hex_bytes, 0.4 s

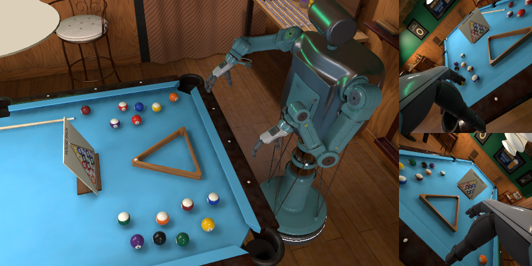R 107 978 1364, 0 100 0, -94 0 -35, 96, tips 15 -12 123, 21 106 124, 4 106 125. L 290 1045 1005, 0 100 0, 94 0 35, 96, tips 15 12 123, 21 -106 124, 4 -106 125. Base. Camera 2063, 1 68 73, 100 -1 0

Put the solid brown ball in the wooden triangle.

80080080080080080000080080080080080080080080080080080080080080080000080080080080080080080080080081A5A88EC
